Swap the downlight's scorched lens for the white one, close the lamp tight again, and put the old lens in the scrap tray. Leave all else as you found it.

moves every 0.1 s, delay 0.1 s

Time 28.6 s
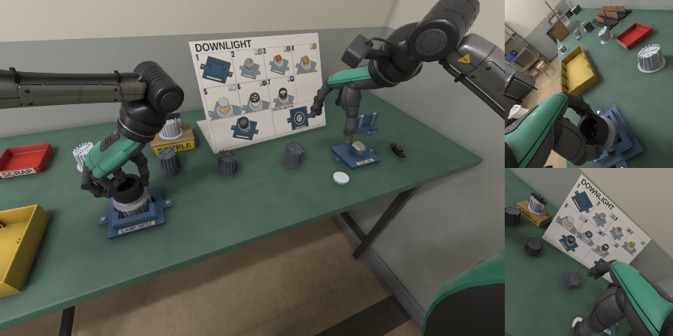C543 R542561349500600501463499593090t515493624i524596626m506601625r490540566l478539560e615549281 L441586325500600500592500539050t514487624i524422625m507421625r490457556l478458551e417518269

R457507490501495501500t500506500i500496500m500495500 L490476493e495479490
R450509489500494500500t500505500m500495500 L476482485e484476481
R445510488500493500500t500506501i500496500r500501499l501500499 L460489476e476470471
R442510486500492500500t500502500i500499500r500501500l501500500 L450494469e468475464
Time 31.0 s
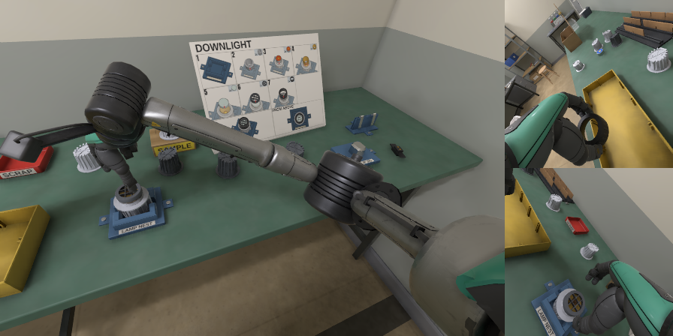C543 R441580325498600502425497566068t515505624i524588626m506588625r490541566l479539560e539565310 L382571289500600500592500539050t514487624i524422625m507421625r490457556l478458551e383508219

R501526497
R501521499
R501513499 Lt505465491m499517495
hold
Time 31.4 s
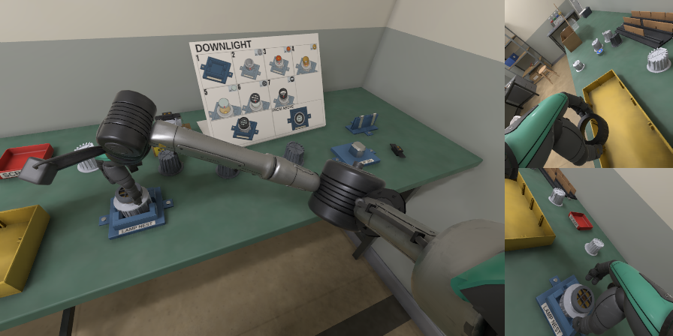C543 R441589324498600502425497566068t515505624i524588626m506588625r490541566l479539560e541568309 L382571289500600500592500539050t514487624i524422625m507421625r490457556l478458551e383507219

R500500500
hold
hold
Rt500505500i500495500m500494500 Lt501465491
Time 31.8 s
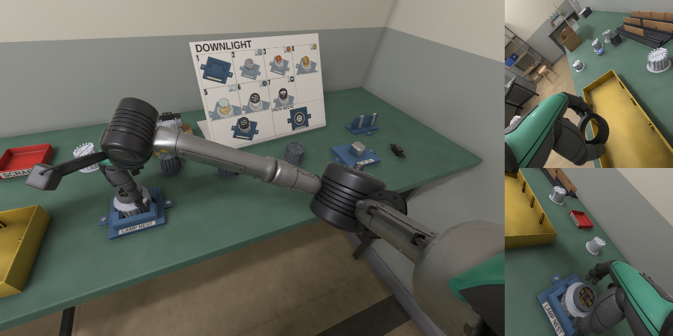C543 R441590325498600502425497566068t515505624i524588626m506588625r490541566l479539560e542569309 L382571289500600500592500539050t517487624i524421625m506421625r490457556l478458551e383507219

Rt500511500i500490500m500489500
Rt500511500i500489500m500488500
Rt500511500i500489500m500490500
Rt500503500i500495500
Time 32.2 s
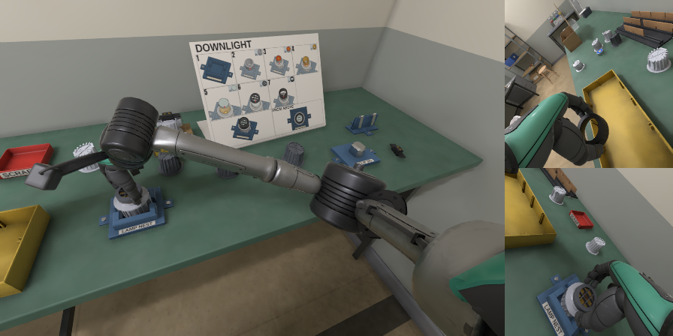C543 R441590325498600502425497566048t515515625i524578626m506578625r490541566l479539560e542569309 L382571289500600500592500539050t516487624i524421625m506421625r490457556l478458551e383507219

Rt500499500i500499500m500499500
Rt500503499i500499499m500498499r500500499l500500499
Rt500509499i499497499m500497499r500500497l500500497
Rt500512498i499495499m500495498l501500497
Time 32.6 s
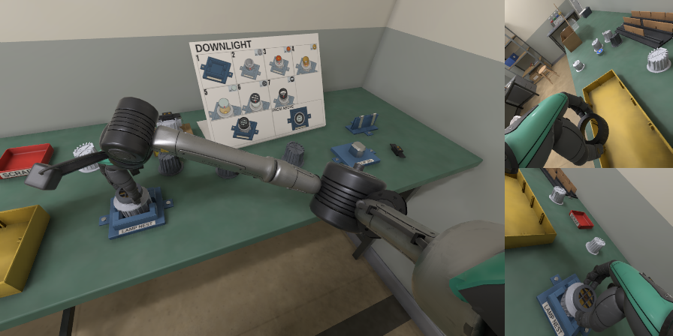C543 R441590325498600502425497566045t515516624i524575625m506576625r490541566l479539559e542569309 L382571289500600500592500539050t516487624i524421625m506421625r490457556l478458551e383508219

Rt501510499r500500497
Rt501511498i500493499m500493498r500500497l501501497
Rm500493499
Rr500500497
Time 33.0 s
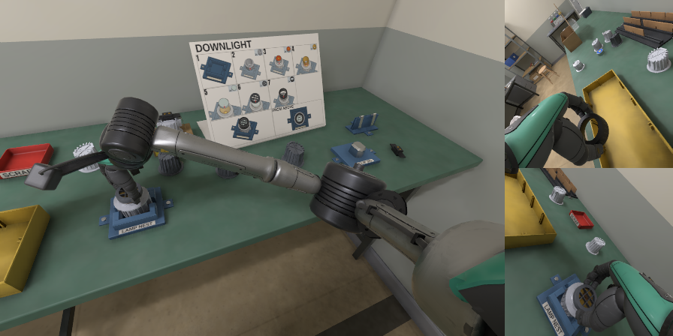C543 R441590325498600502425497566043t515517624i524574625m506575625r490540562l479540556e542569309 L382571289500600500592500539050t516487624i524421625m506421625r490457556l478458551e383508219

Rm500494499r500500497l500500498 Lt501466491i499516497
hold
R500498500t500512499r500501497l500500498
R500489500
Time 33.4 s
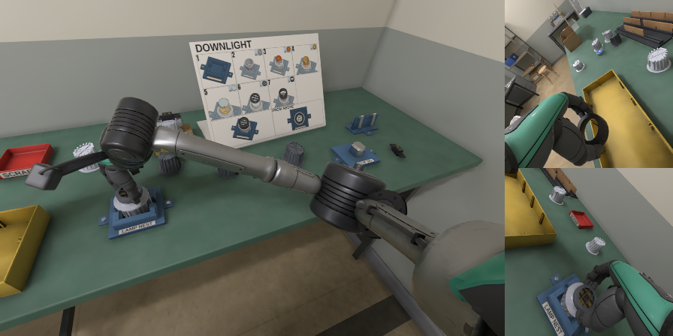C543 R441590325498600502425497566043t515517624i524574625m506575625r490540559l479540553e542569309 L382571289500600500592500539050t515487624i524422625m506421625r490457556l478458551e383507219

R502479500e496494502
R513475503t501512498r500501498l500501499e505494504
R527477507e519495505
R541486512e535499504
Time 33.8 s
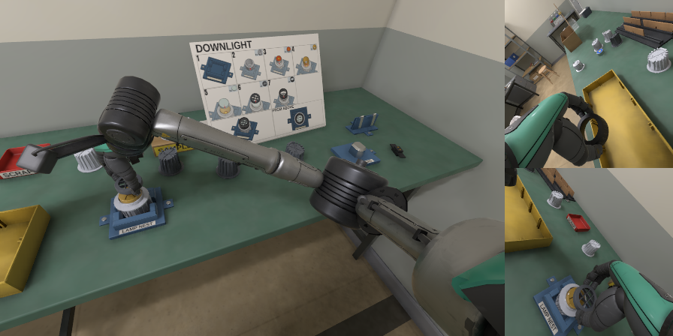C543 R444582325498600502425497566042t515517624i524574625m506575625r490542557l479541552e542567310 L382572289500600500592500539050t514487624i524422625m506421625r490457556l478458551e383507219

R550494515r499502499l500501499e545502501
R554503516e551504497
R552508515e551504493
R541522512e544507488
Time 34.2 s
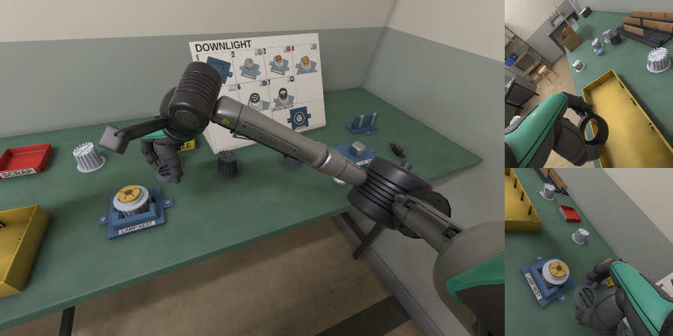C543 R464580331498600502425497566042t515517624i524574625m506575625r490543556l478542551e559567310 L382571289500600500592500539050t514487624i524422625m506421625r490457556l478458551e382507219

R528538508e535511485
R514548504e523514484
R505548501e513515486
R500538500
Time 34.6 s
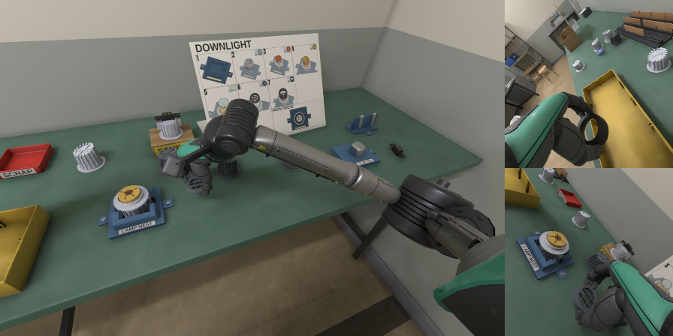C543 R474596334498600502425497566042t515517624i524574625m506575625r490543556l478542551e574572304 L382571289500600500592500539050t514487624i524422625m506421625r490457556l478458551e382508219

R500527500t501509499i499496500m500496499
R500513500t500503500i500499500m500498500
Rt500499500i500501500m500501500
Rt500499500i500501500m500501500
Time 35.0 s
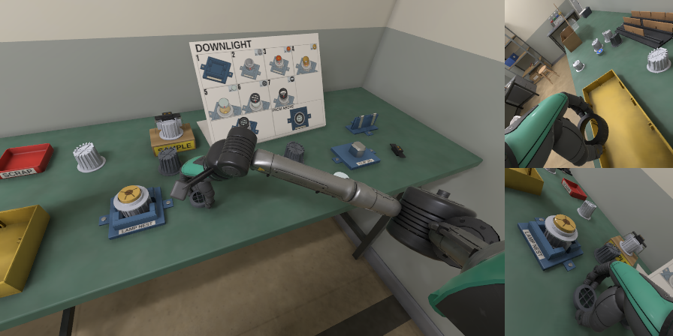C543 R474605334498600502425497566044t515516624i524575625m506575626r490543556l478542551e576575301 L382571289500600500592500539050t514487624i524422625m506421625r490457556l478458551e383507219

Rt500498500i500502500m500502500
Rt500497500i500502500m500502500
Rt500493500i500506500m500506500r500499501l500499501
Rt500487500i500511500m500511500r500499502
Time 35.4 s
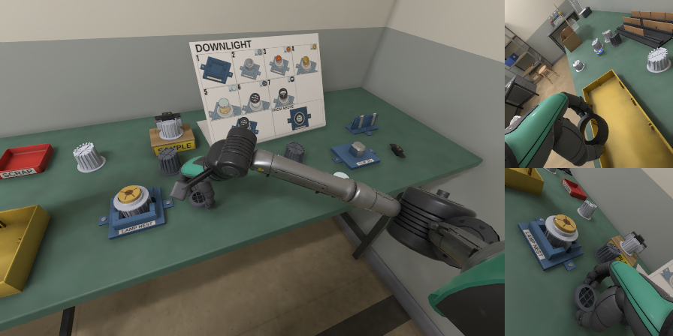C543 R474605334498600502425497566047t515515624i524577625m506578626r490543556l478542551e576575301 L382571289500600500592500539050t514487624i524422625m506421625r490457556l478458551e383507219

Rt500486500m500509500r500498506l501498505
Rt500488500r500499504l501499504
Rr500498507l501499506
Rt500497499
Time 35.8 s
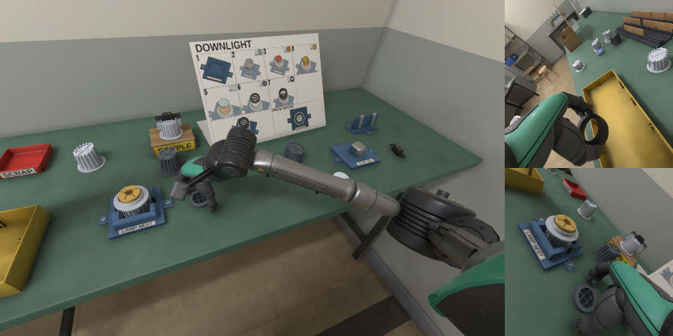C543 R474605334498600502425497566072t515501624i524587625m506587626r490541561l478540555e576575301 L382571289500600500592500539050t514487624i524422625m506421625r490457556l478458551e383508219

Rt500500499r500499505l501499504
Rt500502500r500500502l500500502
Rt500505501
Rt500506501
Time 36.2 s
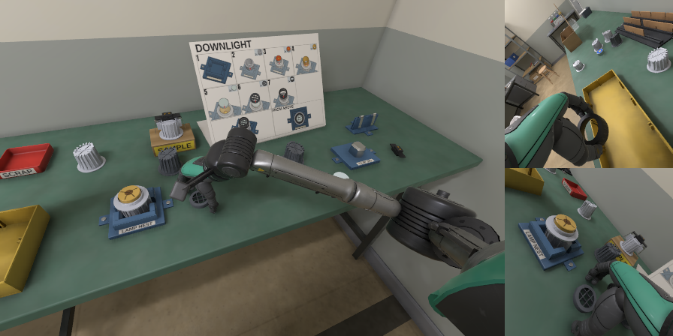C543 R474605334498600502425497566072t515500624i524587625m506587626r490540566l478539559e576575301 L382571289500600500592500539050t514487624i524422625m506421625r490457556l478458551e383507219

hold
Rt500505500l501500500
Lt503465491
Rt500503500
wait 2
R500489500
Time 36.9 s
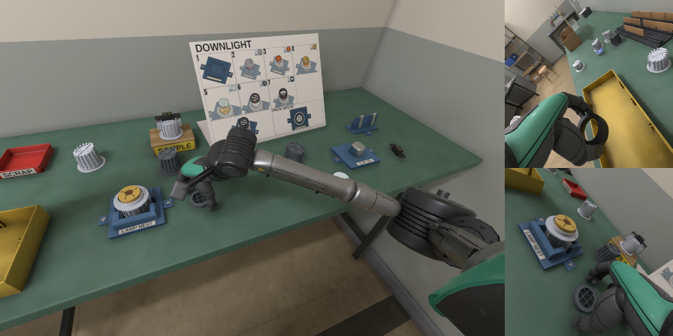C543 R474605334498600502425497566066t515506624i524587625m506587626r490540566l479539560e576575301 L382571289500600500592500539050t514487624i524422625m506421625r490457556l478458551e383507219

R500476500
R498464500t500499500
R494460498t500502500i500497500m500497500
R484459495t500503500i499498500m500498500
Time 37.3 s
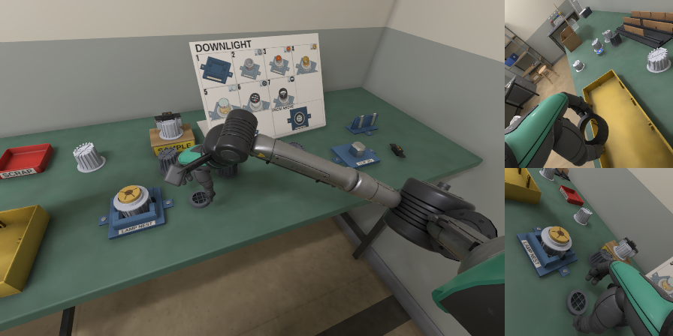C543 R473595334498600502425497566066t515507625i524587625m506587626r490540566l479539560e574572304 L382571289500600500592501539050t514487624i524422625m506421625r490457556l478458551e383507219

R473464492t500508500i499496500m500496499r500500498l500500498e465492514
R462475488t500501500i500499500m500499500r500500501l500499500e456495511
R454486486r500500501e452496508
R450493485r500500501l500500501e451495505
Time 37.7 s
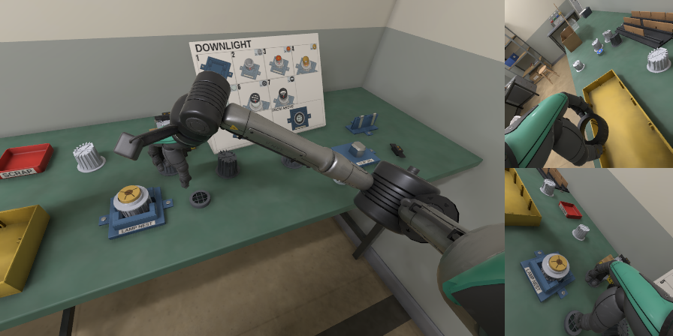C543 R462583330498600502425497566058t515512625i524584625m506584625r490540565l479539559e562569309 L382571289500600500592501539050t514487624i524422625m506421625r490457556l478458551e383508219

R452496486e453495501
R460497488e462495499
R471498491e472496498
R484499495
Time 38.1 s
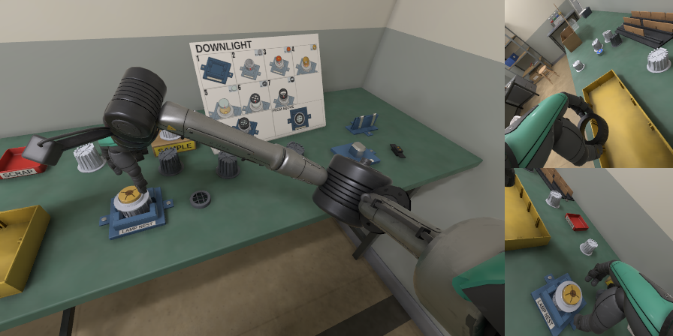C543 R444581325499600502425498566060t515509625i524584625m506585626r490540566l478539559e543567310 L382572289500600500592501539050t514487624i524422625m506421625r490457556l478458551e383507219

hold
hold
hold
hold
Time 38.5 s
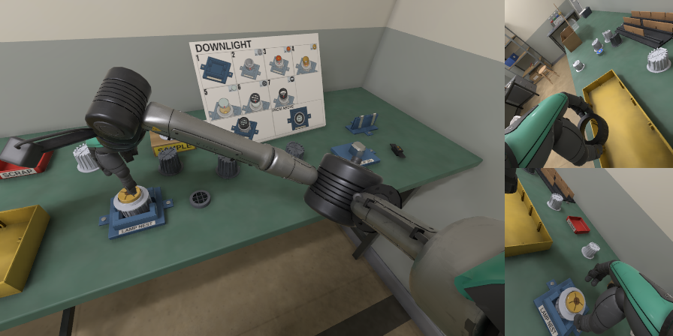C543 R441581324498600502425497566060t515509625i524584625m506585626r490540566l478539559e539566310 L382571289500600500592501539050t514487624i524422625m506421625r490457556l478458551e383507219

R500511500
R500522501
R501527501 Lt504465491i498516498
R501522500
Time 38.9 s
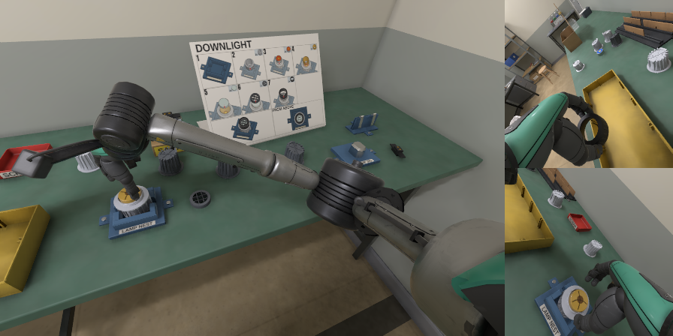C543 R441587325498600502425497566060t515509625i524584625m506585626r490540566l478539559e540568309 L382571289500600500592500539050t514487624i524422625m506421625r490457556l478458551e383507219

R500513500
hold
hold
hold
hold
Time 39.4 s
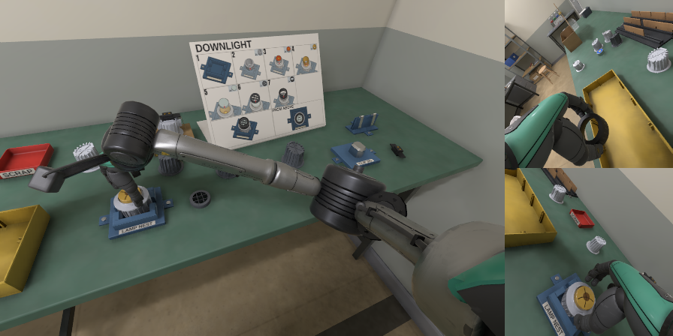C543 R441591325498600502425497566060t515509625i524584625m506585626r490540566l478539559e542570308 L382571289500600500592500539050t516486624i524421626m506421625r490457556l478458551e383507219

hold
hold
R500499499
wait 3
Rt500505500i500494500m500494500
Rt500511500i500489500m500489500
Rt500512500i500488500m500488500
Rt500511500i500489500m500489500 Lt502466491
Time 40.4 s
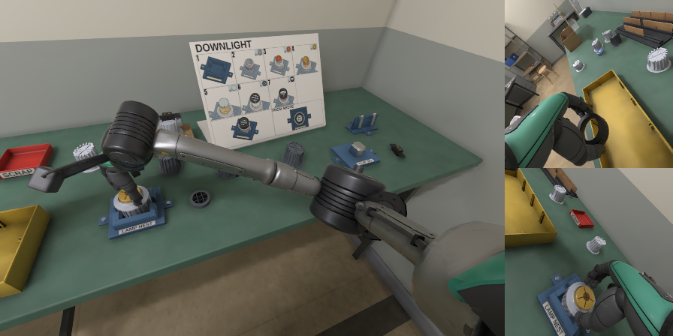C543 R441591325498600502425497566046t515516625i524577626m506577626r490540566l478539559e542570308 L382571289500600500592500539050t516486624i524421626m506421625r490457556l478458551e383507219

Rt500503500i500495500m500494500
Rt500500499i499500500m500498499
R501500500t501504499i499499499m500497498r500501498l501500498
Rr500500497
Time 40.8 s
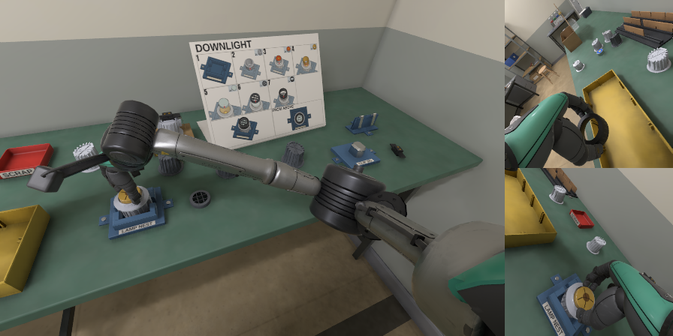C543 R441591325498600502425497566038t515519624i524572626m506573626r490540566l478539559e542570308 L382571289500600500592500539050t515486624i524421626m506421625r490457556l478458551e383507219

Rt500506499i500496499m500495499l501500497
Rr500500497
Rt500504500i500497500r500500497l500500498
Rm500497499l500501498
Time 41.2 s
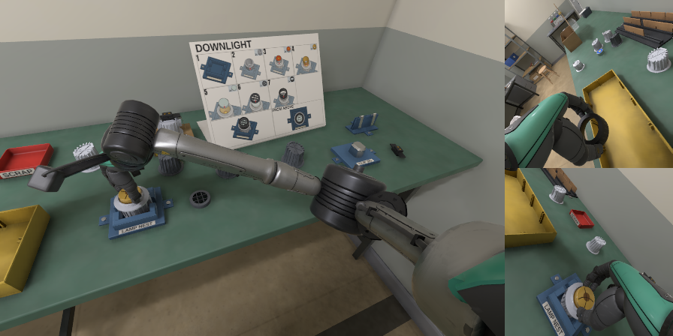C543 R441591325498600502425497566036t515521624i524571625m506572626r490540562l479539556e542570308 L382571289500600500592500539050t515486624i524421626m506421625r490457556l478458551e383508219

Rr500501498
R500498500
R500488500 Lt501466491
R500476500e494493503
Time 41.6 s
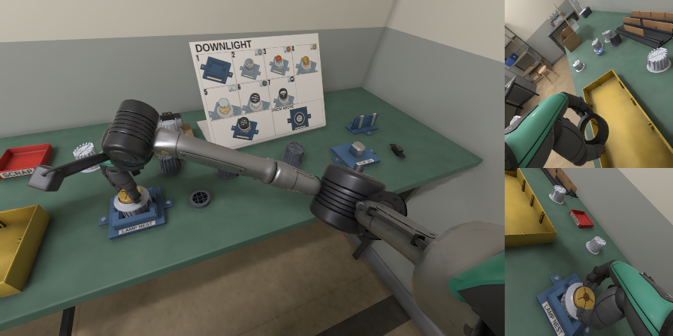C543 R441590325498600502425497566036t515520625i524571625m506572625r490541560l479540555e542570308 L382571289500600500592500539050t515486624i524421626m506421625r490457556l478458551e383507219

R502464505500501500500e493487505
R505460512500502500500e494483507
R510463525500504500500e499481508
R515474536500506500500e505485508
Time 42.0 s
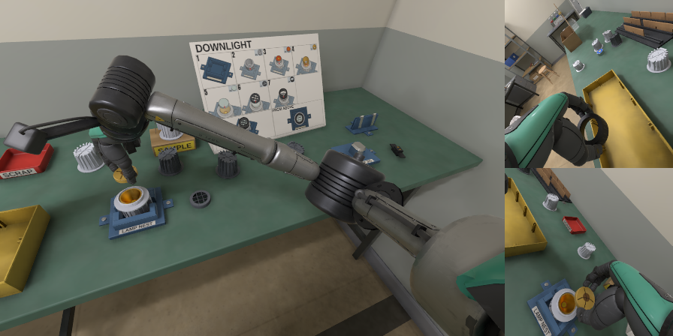C543 R442576328498600502426497568036t515520625i524571625m506571625r490541560l479540555e540565310 L382571289500600500592500539050t514486624i524421626m506421625r490457556l478458551e383507219

R519485546500508500500e510489506
R521494549500508500500e511492505
R522498551500508500500e511493504
R521500551500508500500e509493504
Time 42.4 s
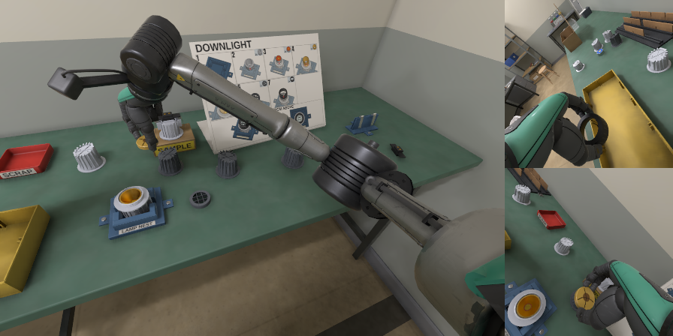C543 R450571346498600502434498575036t515520625i524571625m506571625r490541560l479540555e543560313 L382571289500600500592500539050t514486624i524421626m506421625r490457556l478458551e383507219

R521500551501509500500t501506499i500497500m500497500e506492503
R520499549501508500500t501507499i500496500e503492503
R517499540501507500500m500496500r500501499l500500499
R513500529500505500500i499496499
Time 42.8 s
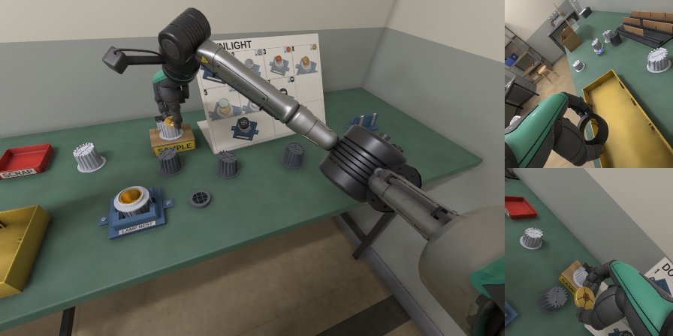C543 R458571367499600502443498582035t515521625i524570626m506571626r490541560l479540555e545556314 L382571289500600500592500539050t514486624i524421626m506421625r490457556l478458551e383507219

R506499516501503500500
Rt501505499i499497499m500498499 L500499499
hold
Rr500500501l500500501
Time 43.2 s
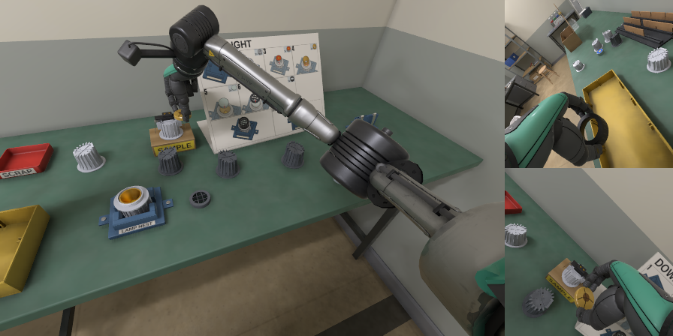C543 R460571373499600502446497584035t516520625i523570626m506571626r490542559l478540554e545554315 L382571289500600500592500539050t514486624i524421626m506421625r490457556l478458551e383507219

hold
R501500500
B500501501
B504506507
B511516517
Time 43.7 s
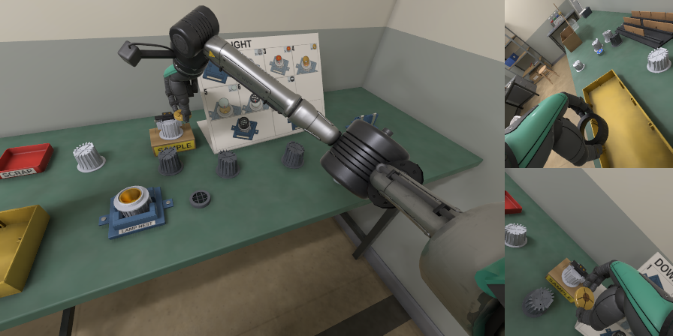C543 R460571373499600502446497584035t516520624i523570625m506571626r490542560l478540555e545555315 L382571289500600500592501539050t514486624i524421626m506421625r490457556l478458551e382507219

B519528530
B525539542
B529548551
B532553557
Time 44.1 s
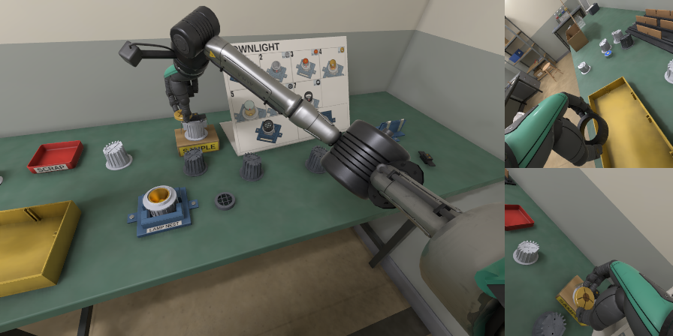C543 R460571373498600502446497584035t516520624i523570625m506571626r490542560l478540555e544555315 L382571289499600500592501539050t514486624i524421626m506421625r490457556l478458551e381507219

B534555559
B533554558
B530550553
B526542545
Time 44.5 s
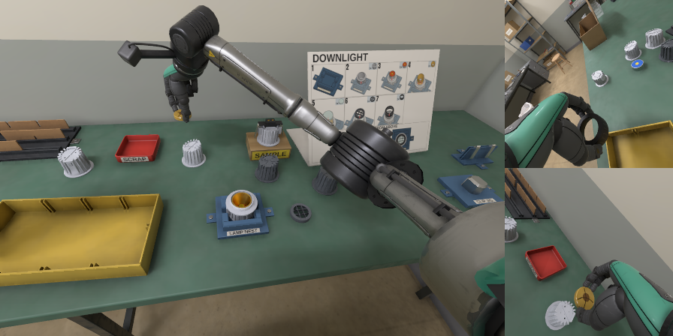C543 R460571372499600502446497584035t516520624i523570625m506571626r490542560l478540555e545555315 L382571289500600500592500539050t514486624i524421626m506421625r490457556l478458551e383507218

B521532535
R504497499500500501500 B514521524
B506510511
R505498499
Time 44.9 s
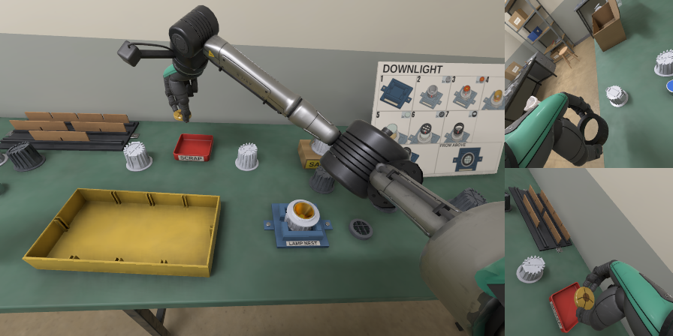C543 R461571372499600502446498584035t516520624i523570625m506571626r490542560l478540555e546554315 L383572289500600500592500539050t514486624i524421626m506421625r490457556l478458551e384507218

Lt503466491m500518495
hold
hold
Rt499506499
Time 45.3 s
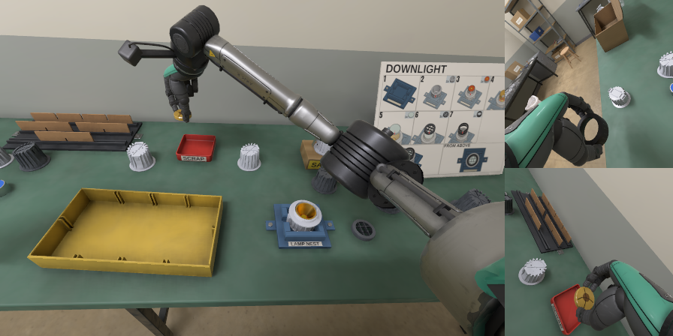C543 R460571373498600502446497584035t516520624i523570625m506571626r490542560l478540555e544555315 L382571289499600500592501539050t514486624i524421626m506421625r490457556l478458551e382508219

hold
hold
hold
hold
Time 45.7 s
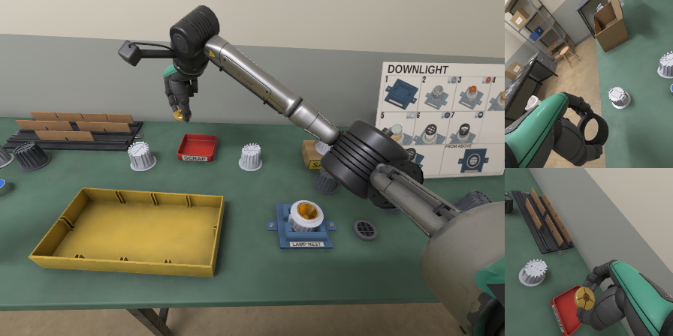C543 R460571372499600502446497584035t515520624i523570625m506571626r490542560l478540555e545555315 L382571289500600500592500539050t514486624i524421626m506421625r490457556l478458551e383507219

hold
R504504511500502500500e503493502
R508511523500504500500e503491503
R511525530500505500500
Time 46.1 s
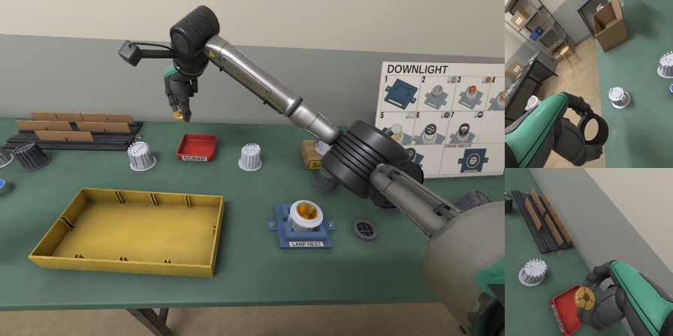C543 R461572374499600502446497584035t515520624i523570625m506571626r490542560l478540555e546554315 L382571289500600500592500539050t514486624i524421626m506421625r490457556l478458551e383507219

R509538527500504500500
R506540518
R503533508t502506499m500497499
R501518501t502507499r500500499l501500499 Lt504466491
